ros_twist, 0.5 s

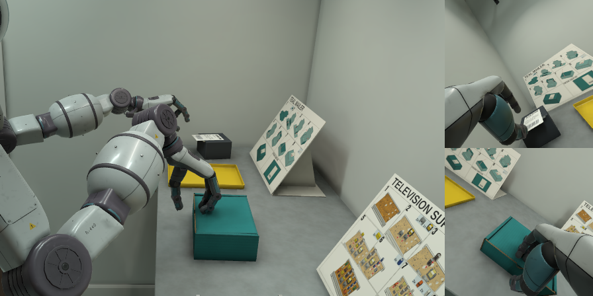R 594 5 911, -4 2 -100, 100 -7 -4, 42, tips 21 27 153, 30 88 155, 6 90 154. L 675 638 958, 69 5 -72, -72 -5 -70, 16, tips 22 -33 153, 23 -83 155, 8 -54 93. Base. Camera 343 -1080 1439, 27 91 -31, 96 -26 8

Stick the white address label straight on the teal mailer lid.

right_twist: {linear: {x: 0.018, y: -0.023, z: 0.072}, angular: {x: 0.01, y: 0.01, z: 0.28}}
right_gripper: {position: 0.053}
right_thumb: {thumb_x: 0.001, thumb_y: -0.010, thumb_z: 0.000}
right_index: {index_x: 0.000, index_y: 0.011, index_z: 0.000}
right_middle: {middle_x: 0.001, middle_y: 0.011, middle_z: 0.000}
left_twist: {linear: {x: 0.055, y: 0.005, z: -0.102}, angular: {x: 0.03, y: -0.41, z: 0.01}}
left_gripper: {position: 0.016}
left_thumb: {thumb_x: 0.000, thumb_y: 0.000, thumb_z: 0.000}
left_index: {index_x: 0.000, index_y: 0.000, index_z: 0.000}
left_middle: {middle_x: 0.000, middle_y: 0.000, middle_z: 0.000}
cmd_vel: {linear: {x: 0.000, y: 0.000}, angular: {z: 0.000}}
